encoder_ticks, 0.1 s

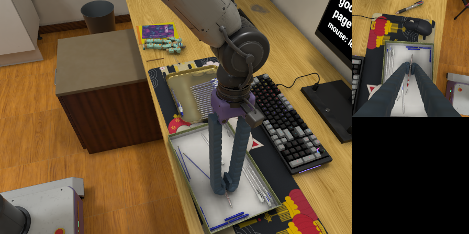R joints 13 59 78 -15 41 85, 850 -262 32, 1 -18 -98, -100 -5 0, 5. Torso joints 199. Camera 643 -552 725, 15 62 -77, 97 -25 -1
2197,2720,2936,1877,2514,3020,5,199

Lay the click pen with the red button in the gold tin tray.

2196,2714,2943,1873,2512,3026,5,199
